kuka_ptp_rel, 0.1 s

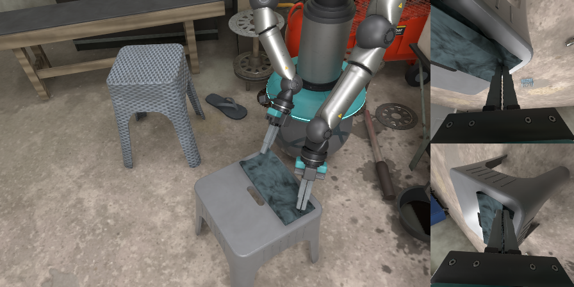R joints 33 -5 -121 42 -10 -46 51, 361 42 325, 66 8 -75, -74 24 -62, 2. L joints 25 9 -23 30 -3 -29 51, 458 248 321, 43 17 -88, -45 89 -5, 2. Torso joints 21. Camera 962 473 1158, -45 -51 -73, -69 72 -8

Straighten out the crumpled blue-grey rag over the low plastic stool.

R: PTP_REL {A1 -0.01, A2 -0.02, A3 0.00, A4 -0.06, A5 0.01, A6 0.04, A7 -0.01}
R: GRIP(0.0)
L: PTP_REL {A1 0.63, A2 -0.04, A3 0.05, A4 -1.72, A5 1.67, A6 1.62, A7 -1.23}
L: GRIP(0.2)
